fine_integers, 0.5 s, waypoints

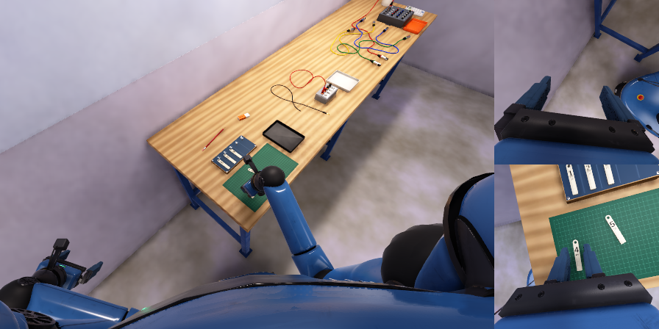R 483 -88 44, 39 26 -89, 56 -83 1, 28. L 308 472 74, 48 7 -88, -44 -84 -31, 94. Base. Head -11 57. Camera 98 -13 806, 53 -10 -84, -19 -98 0
48287,-8802,4444,-27990,-8520,-6934,2782,30758,47173,7398,-27562,7685,-6714,9400,0,0,0,-1892,9960

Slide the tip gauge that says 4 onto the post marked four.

47855,-8803,3649,-28027,-8552,-6805,2782,30807,47191,7377,-27563,7686,-6708,9400,-1,2,2,-1887,9960
